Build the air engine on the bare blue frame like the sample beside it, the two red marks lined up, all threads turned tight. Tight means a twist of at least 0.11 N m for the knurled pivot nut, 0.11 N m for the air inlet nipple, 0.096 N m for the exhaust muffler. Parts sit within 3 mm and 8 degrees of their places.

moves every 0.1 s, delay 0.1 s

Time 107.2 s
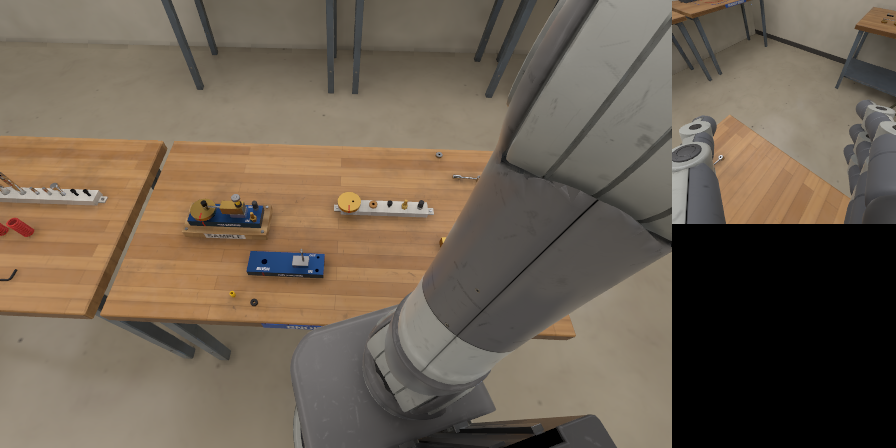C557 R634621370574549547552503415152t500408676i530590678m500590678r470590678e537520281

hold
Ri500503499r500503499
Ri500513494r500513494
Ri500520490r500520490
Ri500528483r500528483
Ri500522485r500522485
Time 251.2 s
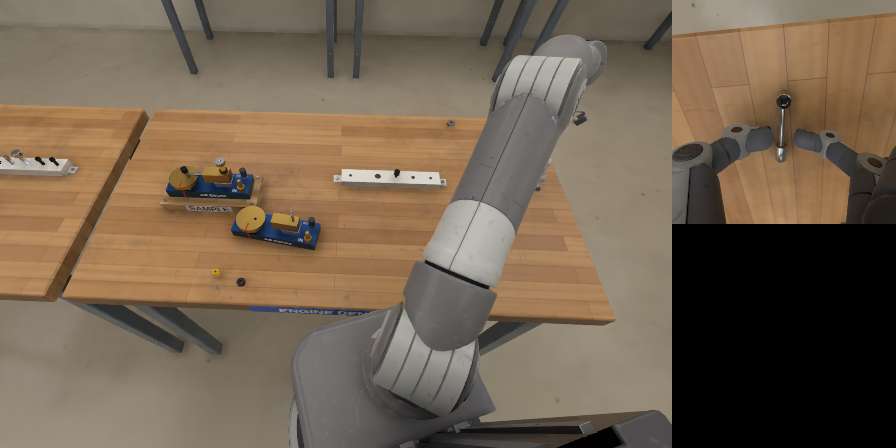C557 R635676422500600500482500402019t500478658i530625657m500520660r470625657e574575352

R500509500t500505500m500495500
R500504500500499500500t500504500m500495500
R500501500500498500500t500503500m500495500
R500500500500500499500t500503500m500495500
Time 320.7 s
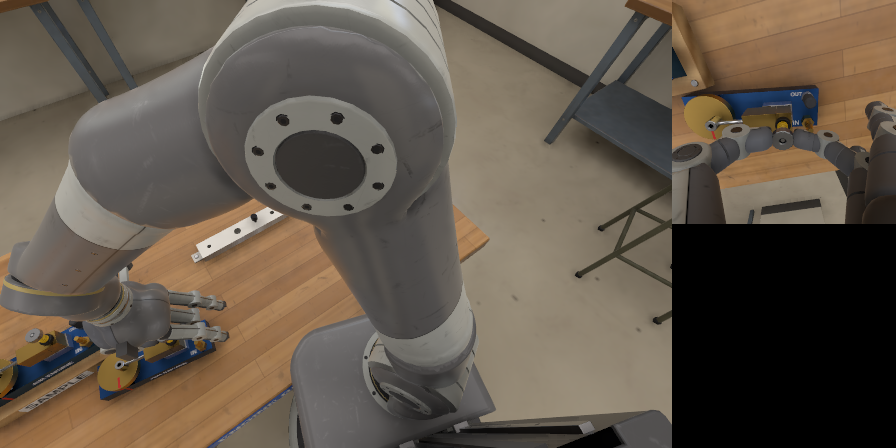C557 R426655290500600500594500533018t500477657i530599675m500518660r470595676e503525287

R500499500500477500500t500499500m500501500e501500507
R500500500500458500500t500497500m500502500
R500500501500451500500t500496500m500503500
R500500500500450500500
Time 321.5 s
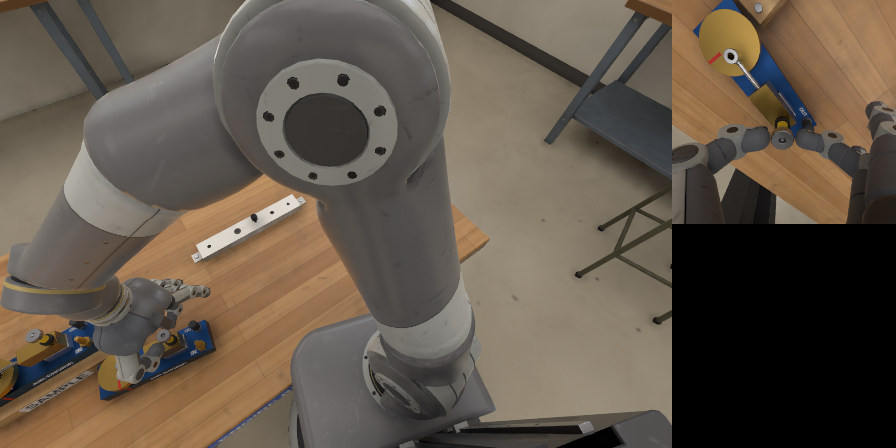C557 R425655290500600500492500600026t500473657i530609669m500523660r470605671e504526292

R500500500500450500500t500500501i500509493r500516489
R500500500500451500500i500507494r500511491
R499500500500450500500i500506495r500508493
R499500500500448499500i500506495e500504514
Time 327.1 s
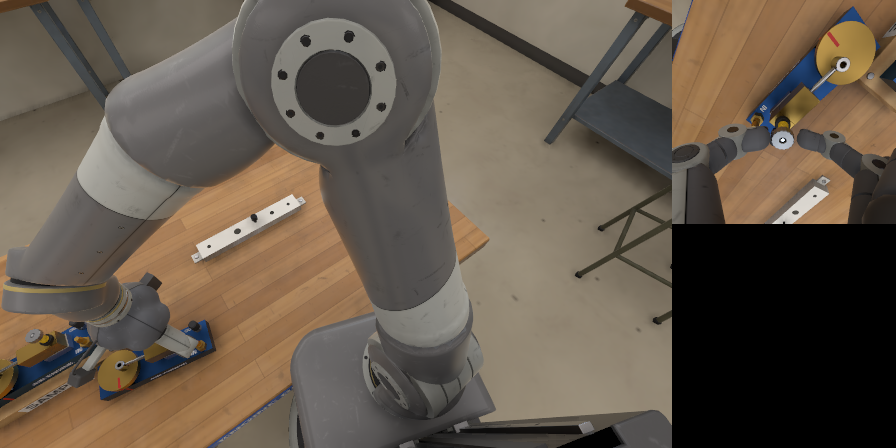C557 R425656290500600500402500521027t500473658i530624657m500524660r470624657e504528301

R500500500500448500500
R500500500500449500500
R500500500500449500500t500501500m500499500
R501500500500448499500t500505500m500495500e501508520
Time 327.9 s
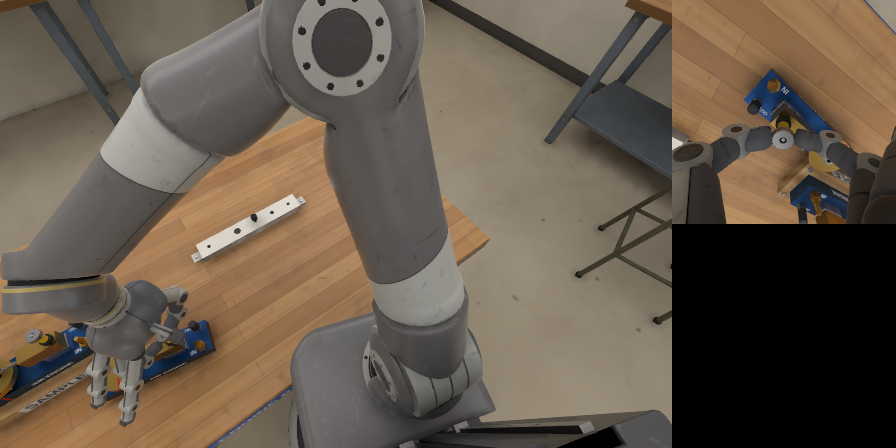C557 R425655289500600500467500406020t500477658i530625657m500520660r470624657e505532313

R500500500500537500500t500501498i500498501m500497498r500498502
R500500501500549500500t500505498i500494505m500495497r500494505
R500500500500552500500t500505498i500491508m500493497r500493506
R500499500500552500500t500505498i500492506r500492506
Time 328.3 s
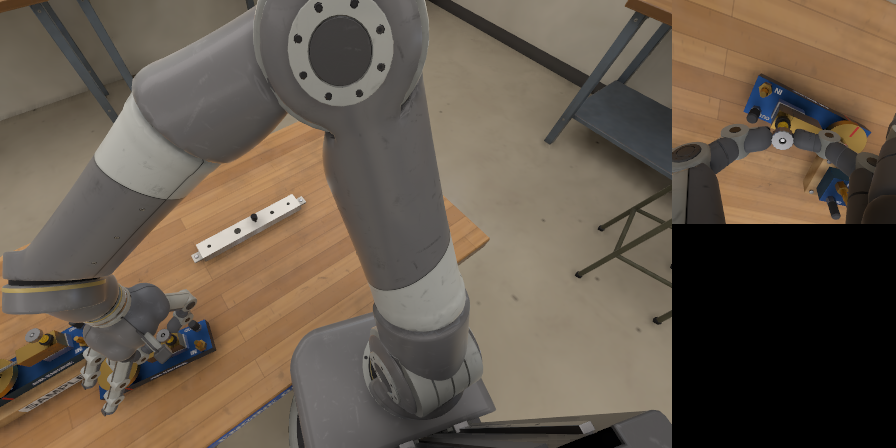C557 R425655289500600500421500438019t500476657i530618663m500519659r470621660e504529306

R500499500500552500500i500494504m500493497r500492506
R500499501500552500500t500505498i500495504r500492506e500496489
R500499501500552500500i500493505m500493497r500492505
R500500500500552501500i500493504r500492505
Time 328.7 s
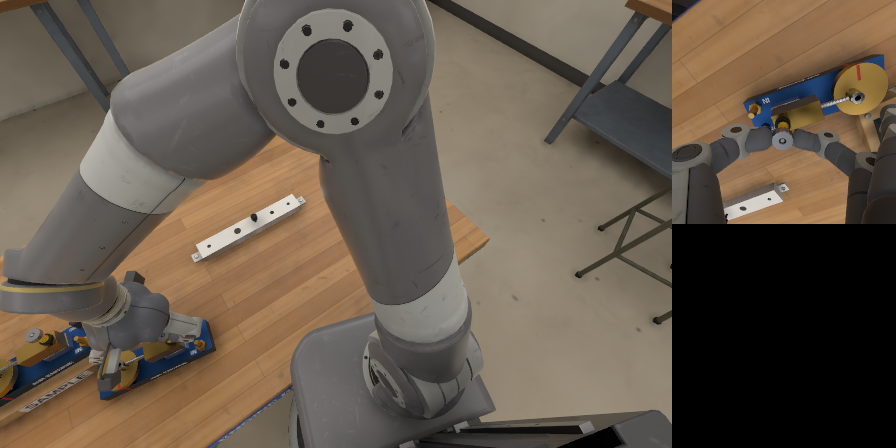C557 R425655290500600500401500514018t500477658i530611668m500518659r470612667e504528300

R500500500500551501500i500497502r500492505
R501499501500552500500r500492505
R501499500500552500500i500497501r500492504
R500500500500551500500i500498501r500493503
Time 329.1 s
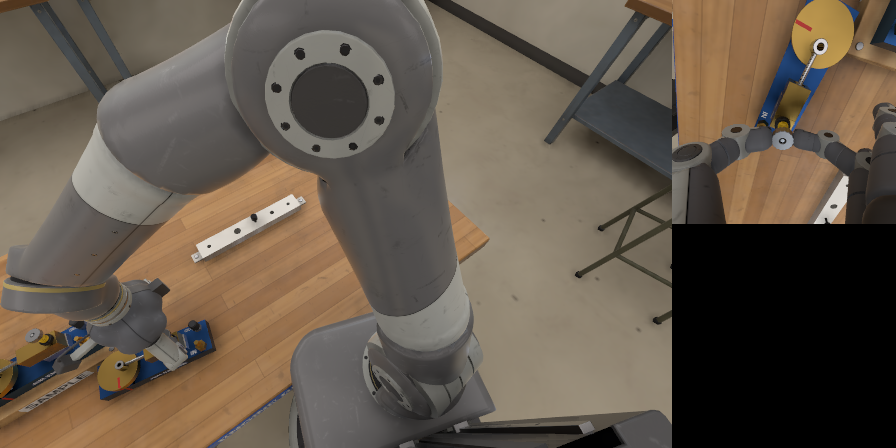C557 R425656290500600500450500587018t500477658i530606672m500518660r470601674e504526294

R500500500500550500500
R501499500500549500500i500496502r500496502
R501499500500549500500i500496502
R500500500500549500500
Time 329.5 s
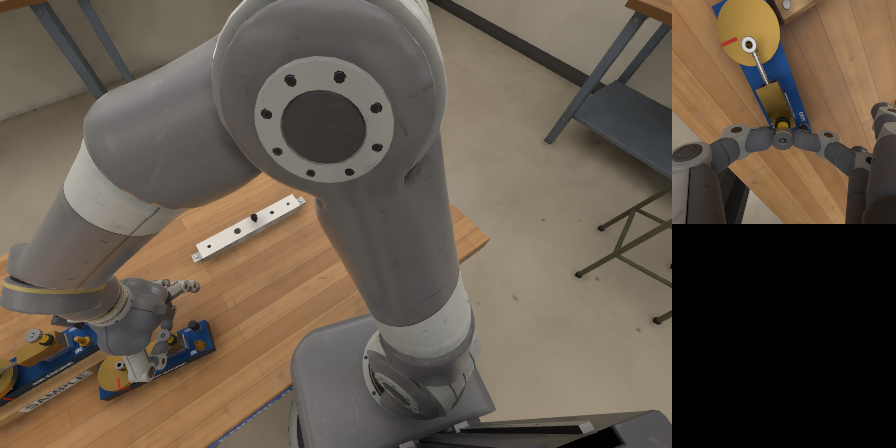C557 R425655290500600500516500599018t500477658i530602673m500518660r470596676e503526291

R500500500500550500500i500497501
R501499500500549500500
R501499500500549500500i500497501
R500500500500543500500i500496501
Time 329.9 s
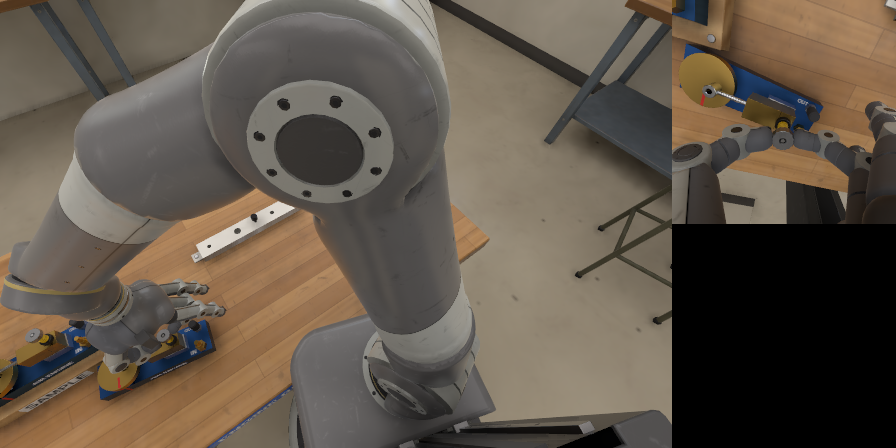C557 R426656290500600500580500560018t500477658i530598675m500518660r470594676e503525288

R500500500501524500500
hold
hold
hold
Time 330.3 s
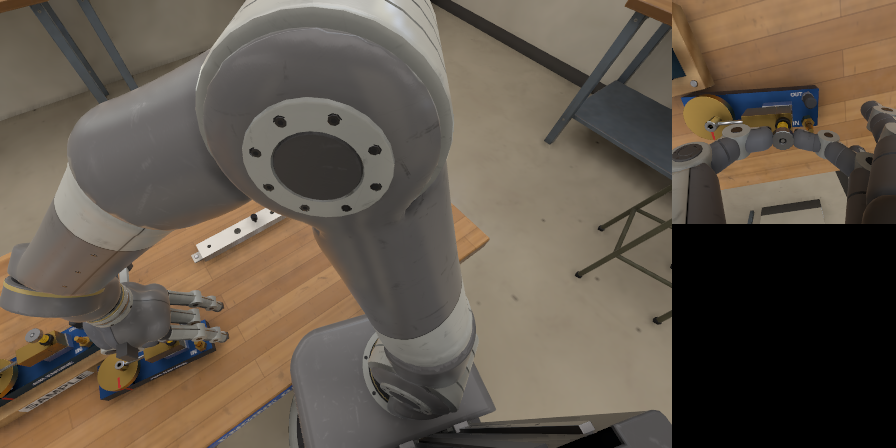C557 R426656290500600501595500533018t500477658i530594676m500518660r470594677e503525287

R500499500500495500500t500502499m500497499
R500500500499477500500t500499500m500501500
R500500501499460500500t500498500m500502500
R500500501500453500500t500497500m500503500e501501509
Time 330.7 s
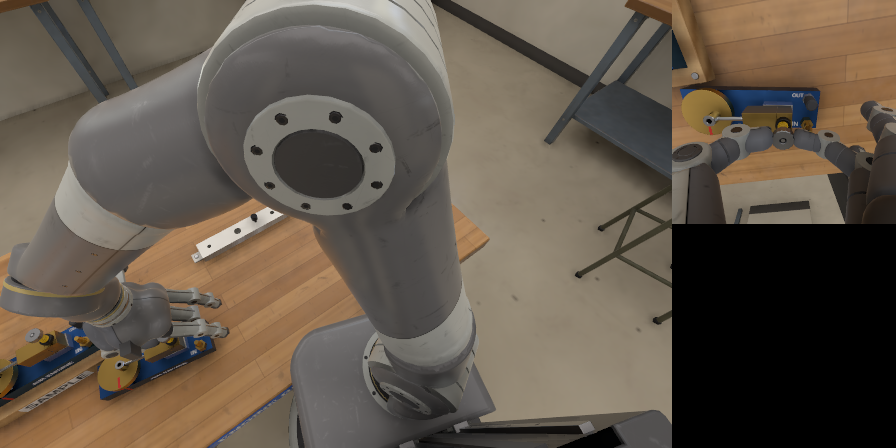C557 R425656290500600500584500555020t500476658i530594676m500519660r470594677e503525288

R500500500500451500500t500496500m500503500
R500500500500450500500i500502499m500503500r500502499
R500499500500449500500
R500500500500449500500t500501500i500513494r500514493
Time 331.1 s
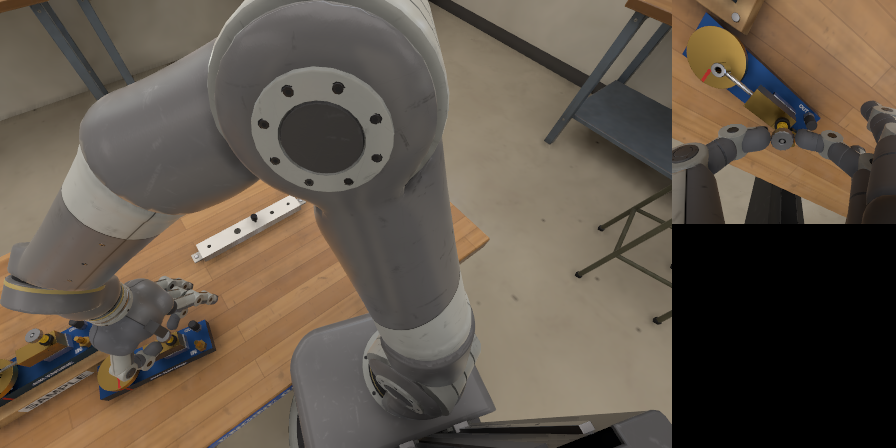C557 R425655290500600500513500599027t500473657i530595675m500523660r470595676e503526291

R500500500500449500500t500501500i500520489r500519489
R500500500500449500500i500516490r500519488
R499500500500450500500i500515489r500516489
R499500500500449500500i500511492r500512491e500503513
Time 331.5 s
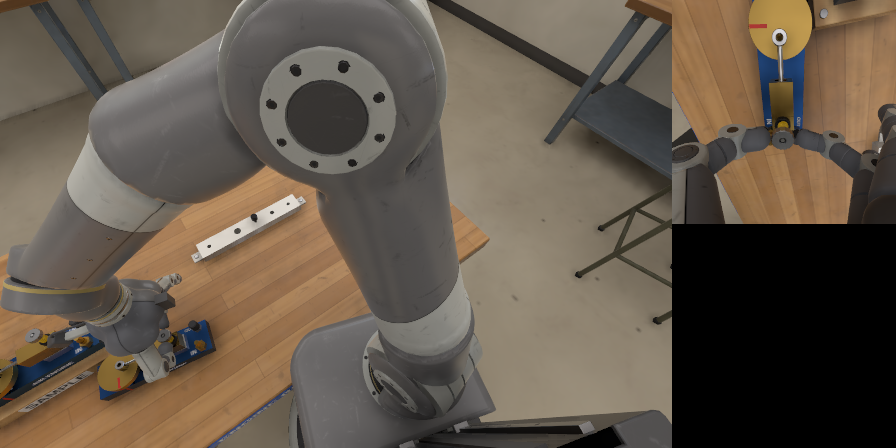C557 R425656290500600500446500584027t500473657i530613666m500524660r470614665e503526295

R500500500500449500500i500510493
R501500500500450500500r500503497
R500499499500449500500r500503497
R500500499500449499500
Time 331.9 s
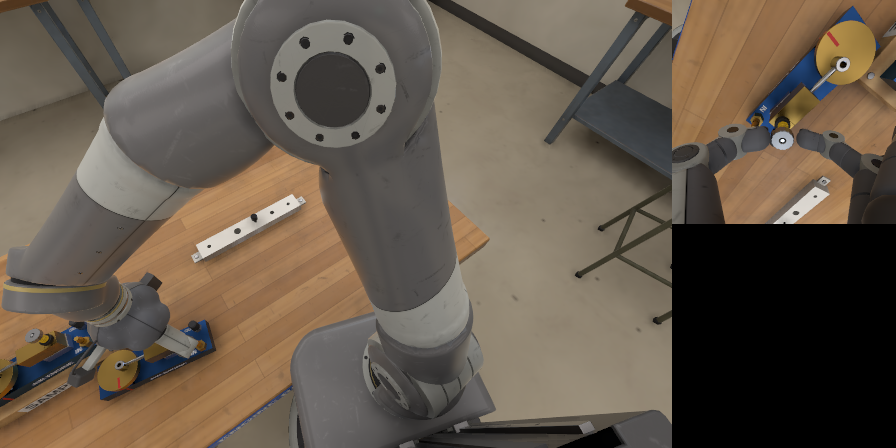C557 R425656290499600500402499521027t500474657i530624657m500524660r470622660e504527300

R500500500500449499500r500504496
R500500500500449500500e501505517
R501500499500450500500t500502501i500501499m500497500r500503497
R501500500500450500500t500505501m500495500
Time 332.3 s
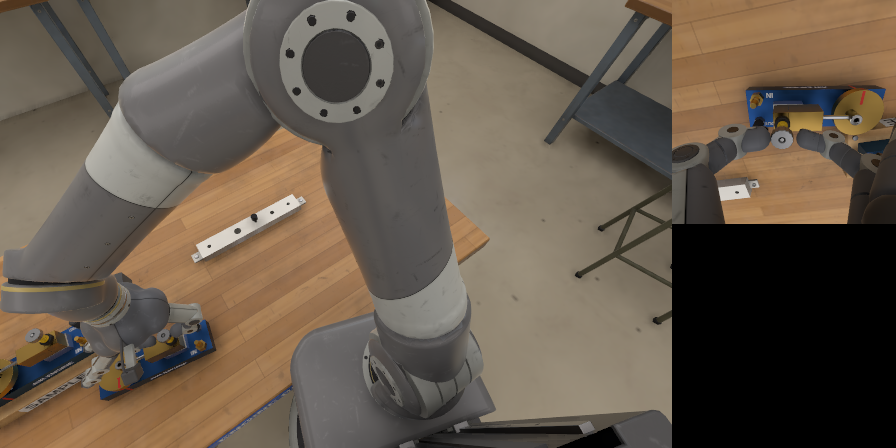C557 R425656289500600500417500445027t500474657i530624658m500524660r470621660e504530307

R500500499500450500500t500505500m500495500
R500500500500468500500t500501500m500495500
R500500500500491500500t500500499i500501499m500498499
R500500499500517500500t500502498i500499501m500496497r500501499
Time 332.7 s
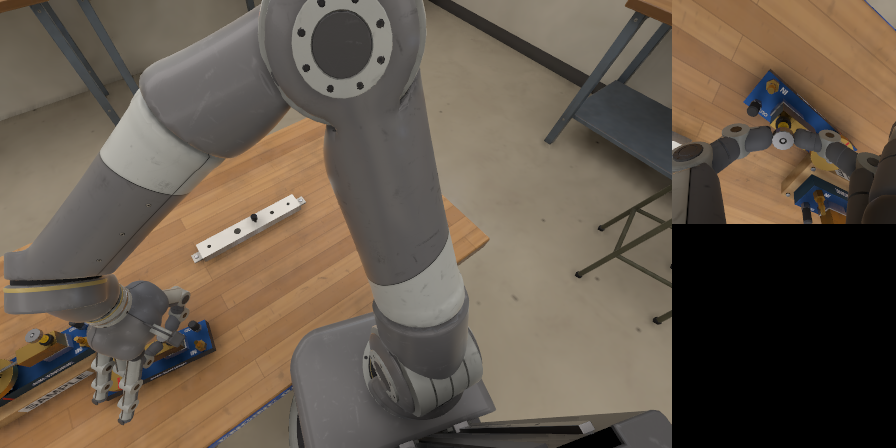C557 R425656289500600500460500408020t500476658i530623658m500520661r470621660e504532312

R500500500500540500500t500504497i500494505m500493496r500497502
R500500501500550500500i500491507r500493505
R500499501500551500500t500505498i500491507m500493497r500493505
R500499500500551500500i500492506r500496503e499496487
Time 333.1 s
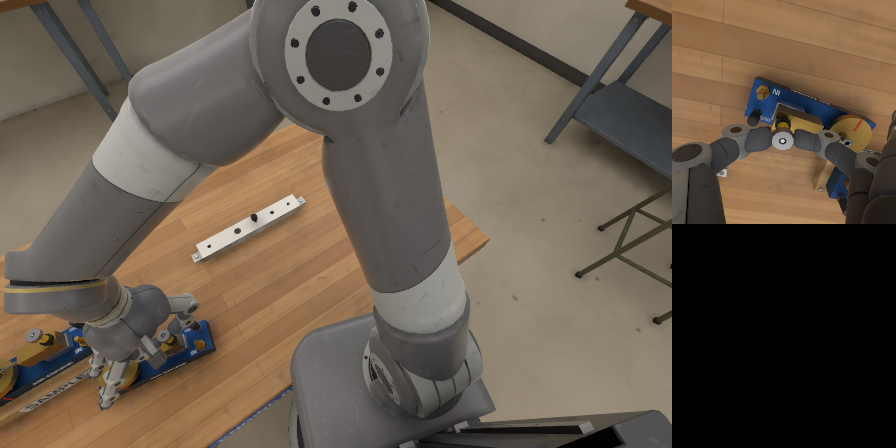C557 R425656289500600500416500446019t500477657i530616664m500518659r470612668e504529305

R500499500500551500500i500492505m500493497r500499500
R500499501500551500500i500492505r500501499
R500499500500551500500i500493504r500501499
R500499501500551500500i500492504
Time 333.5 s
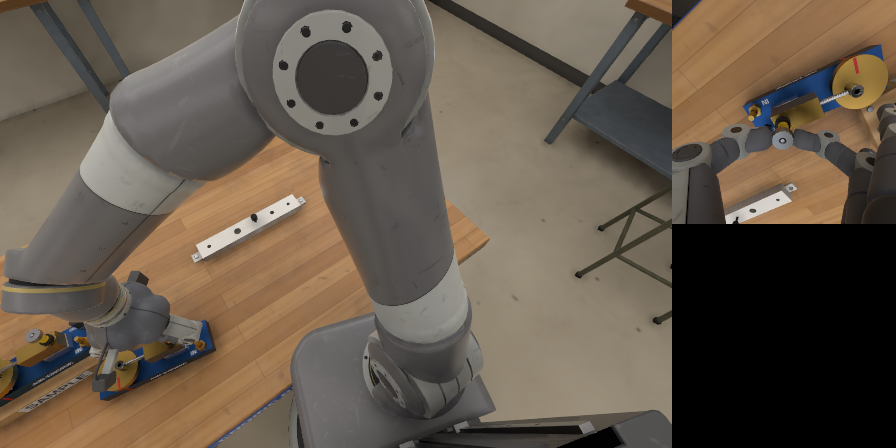C557 R425656290500600500405500532018t500477658i530606671m500518660r470604673e503527299

R500500501500551501500
R500500500500551501500t500505498i500493503
R501499500500551500500i500493503
R501499500500551500500
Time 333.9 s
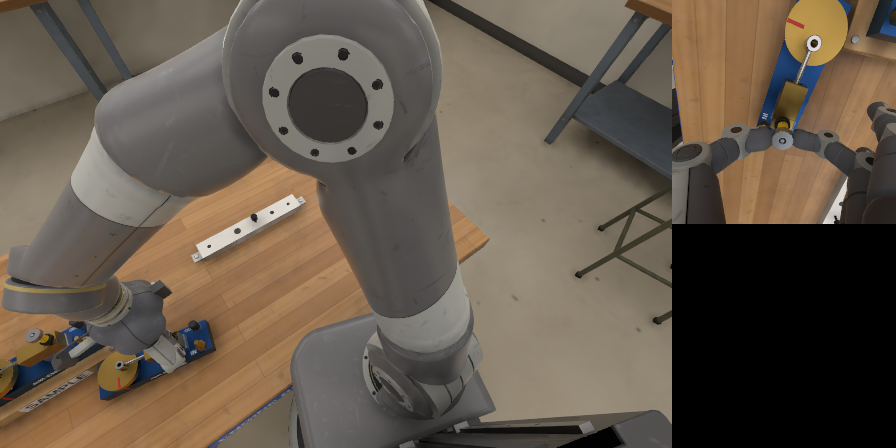C557 R425656290500600500457500590018t500477658i530598675m500518660r470603673e503526294

R500500500500551500500
R500500500500551500500
R500499500500551500500
R501499500500550500500
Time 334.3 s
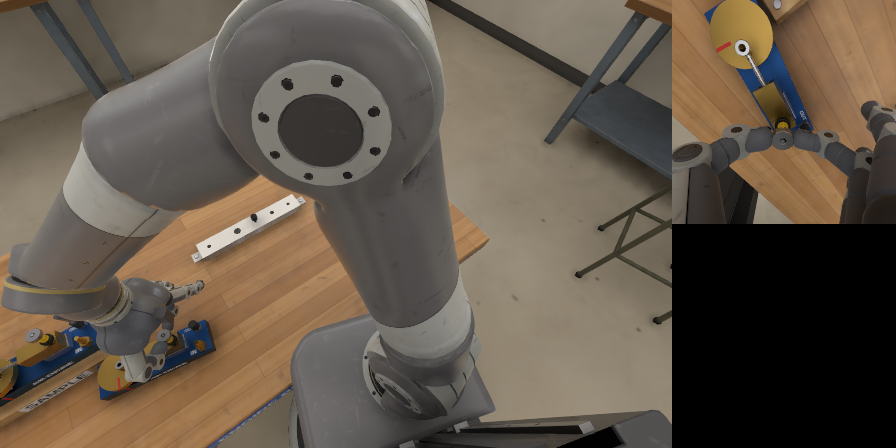C557 R425656290500600500524500597018t500477658i530595676m500518660r470603673e503526290

R501500500500549500500
R500500500500548500500
R500499500500548500500
R500499500500536500500
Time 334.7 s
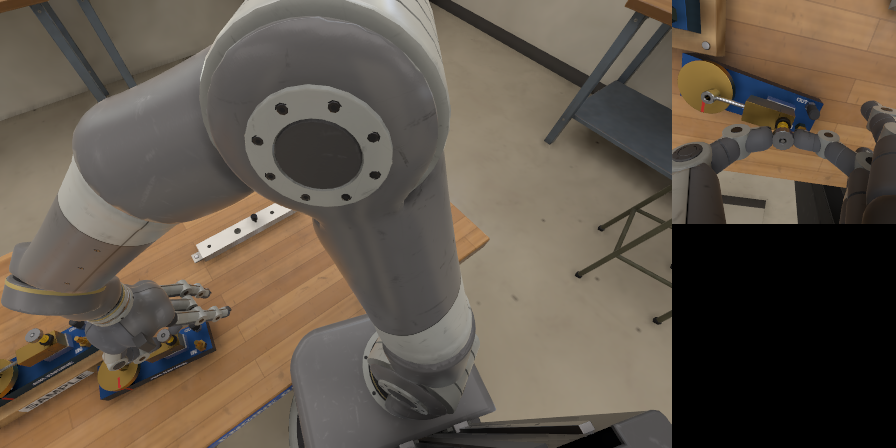C557 R425656290500600500584500554018t500477658i530595676m500518660r470603673e503525287

R500500500500516500500
hold
hold
R500499500500498500500t500503499m500495498r500503498
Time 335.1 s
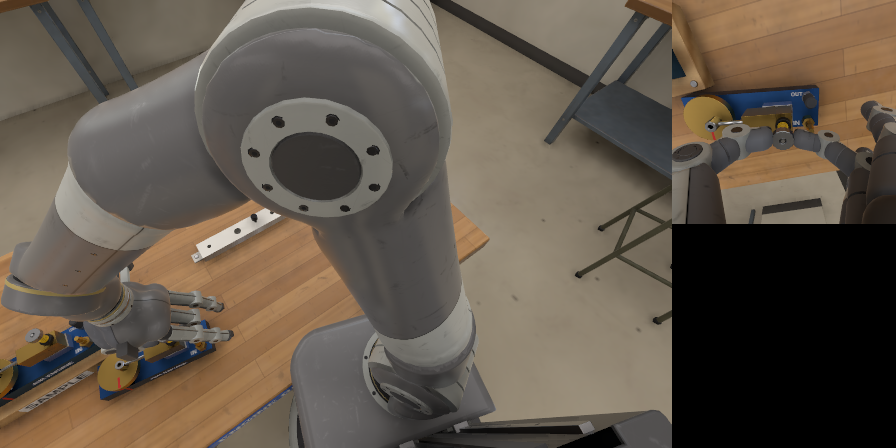C557 R425656290500600500595500532018t500477658i530595676m500518660r470603673e503525287

R500499500500494500500t500501500m500498500r500501499
R500500501500477500500t500499500m500501500r500501500
R500500501500459500500t500498500m500502500e501501508
R500500500500451500500t500496499m500504499
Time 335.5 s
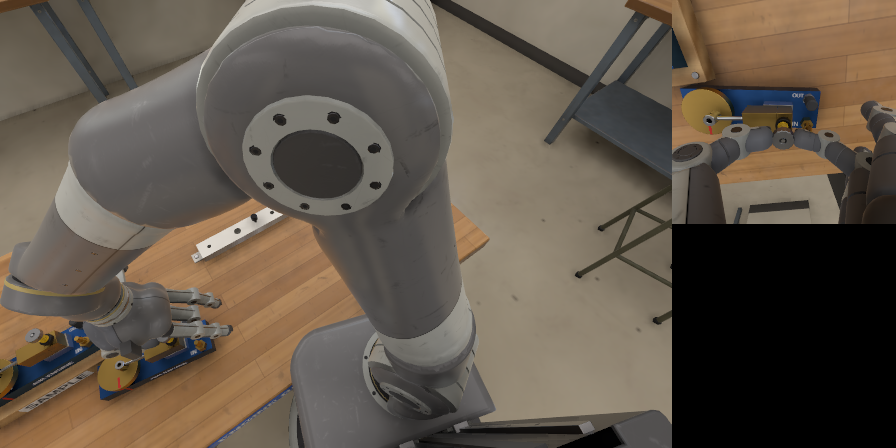C557 R425656290500600500578500563021t500476658i530595676m500520660r470602674e503525288

R500500500500449500500
R500500500500449500500i500504498m500503500r500502499
R500500501500449500500i500512494r500509494
R500500500500449500500t500500501i500517491r500512492
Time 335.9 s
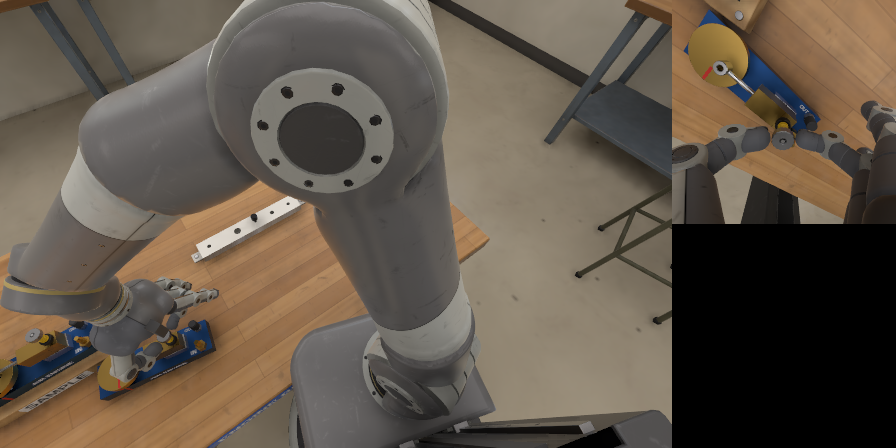C557 R425656290500600500510500600027t500473657i530599674m500523660r470607671e503526291

R500500500500450500500i500516490r500512491
R500500500500450500500t500501501i500515490r500508494
R500500500500450500500i500513491r500505496e500502512
R500499500500450500500i500509493r500505496
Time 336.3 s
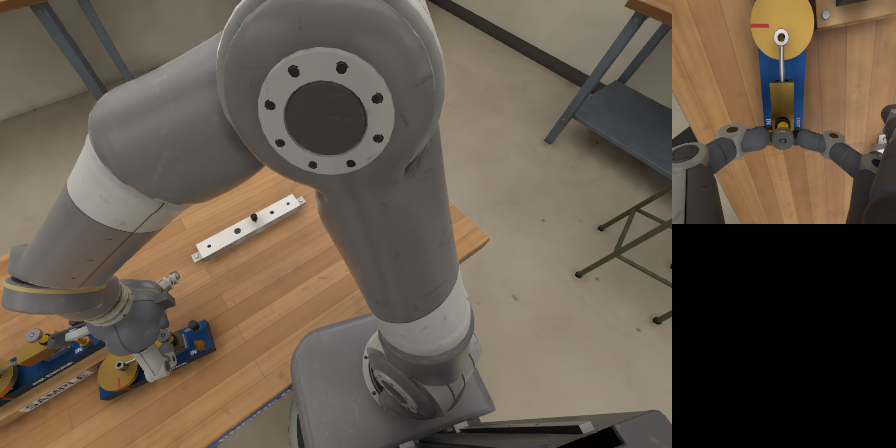C557 R425656290500600500445500583027t500473658i530617663m500524660r470614666e503526295

R500499500500449500500i500505495
R500500499500449500500i500503497r500505496
R500500499500449500500r500505496
R500500500500447499500r500505496
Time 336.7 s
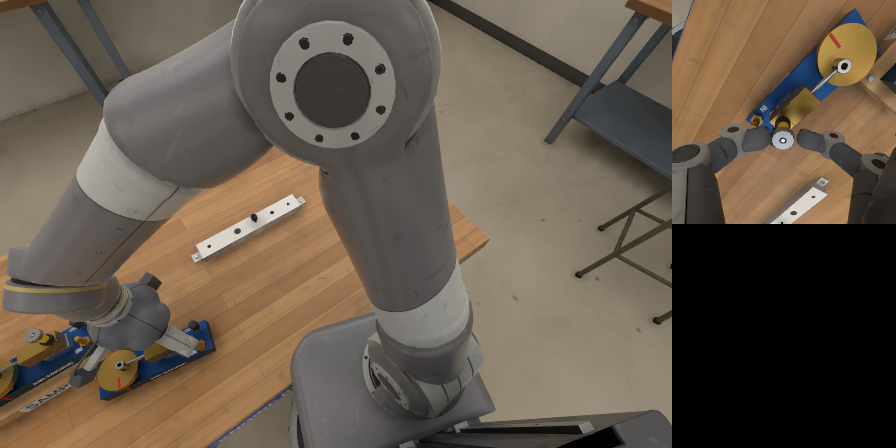C557 R425656290499600500402499519027t500474658i530624657m500524660r470618663e504527300

R500500500500447499500r500505495
R500500500500448500500r500504496e501506518
R501500499500447500500r500504496
R501500500500447500500t500505500m500495500
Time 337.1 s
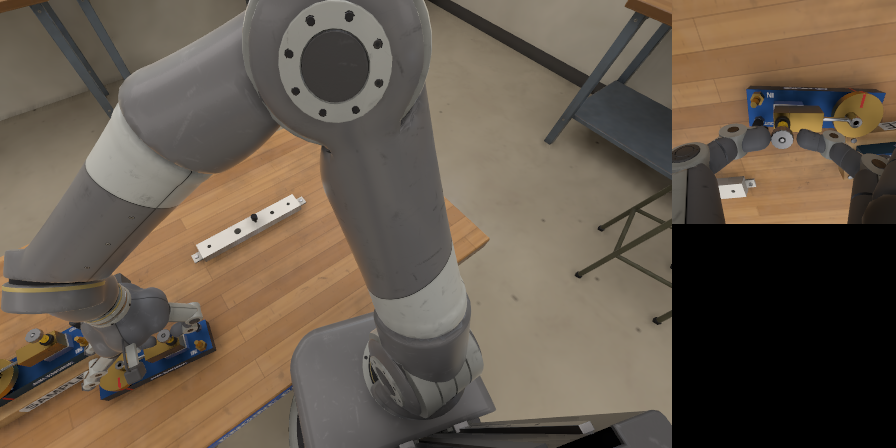C557 R425656289500600500419500441027t500474658i530625657m500524660r470620661e504530308

R500500500500447500500
R500500500500458500500t500505500m500495500
R500500500500481500500t500499500m500495500
R500500499500507500500t500500499i500499501m500498499r500504497
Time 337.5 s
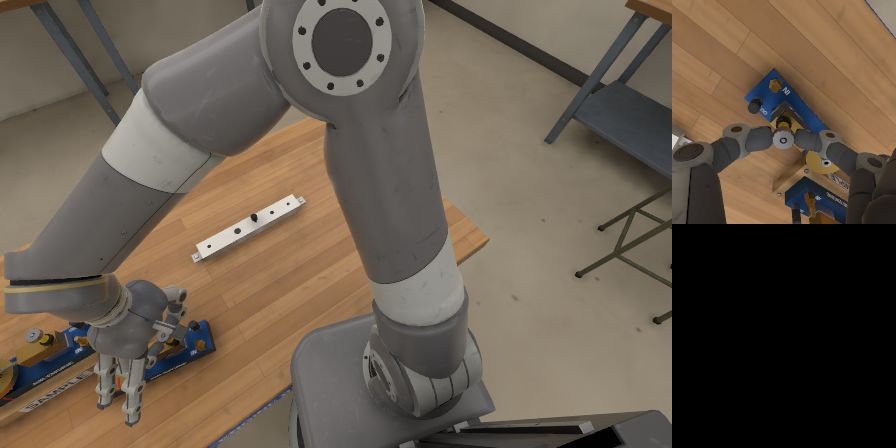C557 R425656289500600500475500403019t500477658i530625657m500520661r470620661e504532313

R500500499500533500500t500502498i500496504m500495497r500501499
R500501500500549500500t500505497i500493506m500493496r500496503
R500500501500553500500i500493506r500492506
R500499501500553500500t500505498i500492506m500493497r500492506e499495485
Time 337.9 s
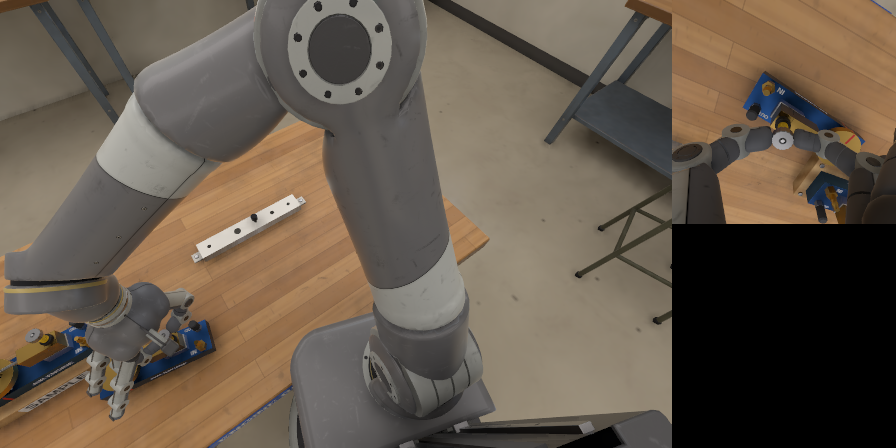C557 R425656289500600500422500437018t500477657i530619662m500518659r470618663e504530306

R500499500500553500500i500492506r500492506
R500500501500553500500i500492506r500492505
R500500501500553500500i500492505r500492505
R500499501500552500500i500492505r500492505
